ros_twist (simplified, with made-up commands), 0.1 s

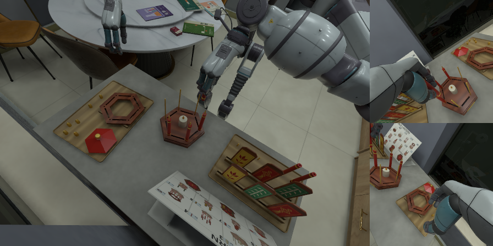R 564 -361 252, 0 0 -100, 91 42 0, 56, tips 21 20 153, 33 96 154, 9 96 154. L 548 68 268, 2 -1 -100, -100 -1 -2, 5, tips 21 -44 153, 34 -72 155, 9 -68 155. Base. Camera 970 216 704, -48 -24 -85, -57 81 9

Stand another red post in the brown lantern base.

right_twist: {linear: {x: 0.000, y: 0.000, z: 0.000}, angular: {x: 0.00, y: 0.00, z: 0.00}}
right_gripper: {position: 0.056}
right_thumb: {thumb_x: 0.000, thumb_y: 0.000, thumb_z: 0.000}
right_index: {index_x: 0.000, index_y: 0.000, index_z: 0.000}
right_middle: {middle_x: 0.000, middle_y: 0.000, middle_z: 0.000}
left_twist: {linear: {x: -0.069, y: -0.073, z: -0.017}, angular: {x: 0.00, y: 0.00, z: 0.00}}
left_gripper: {position: 0.000}
left_thumb: {thumb_x: 0.000, thumb_y: 0.000, thumb_z: 0.000}
left_index: {index_x: 0.000, index_y: 0.000, index_z: 0.000}
left_middle: {middle_x: 0.000, middle_y: 0.000, middle_z: 0.000}
cmd_vel: {linear: {x: 0.000, y: 0.000}, angular: {z: 0.00}}
